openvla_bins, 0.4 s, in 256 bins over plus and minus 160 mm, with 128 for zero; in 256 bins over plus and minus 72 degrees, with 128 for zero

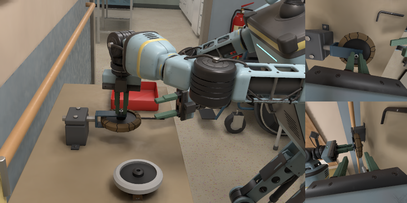R 20 23 1097, -92 20 -33, 0 85 53, 50. L -96 25 1039, -7 90 42, 100 7 1, 12. Base. Camera 580, 6 -90 -43

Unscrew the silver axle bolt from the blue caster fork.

104 146 123 119 126 132 115 128 128 128 128 128 128 0 128 128 128
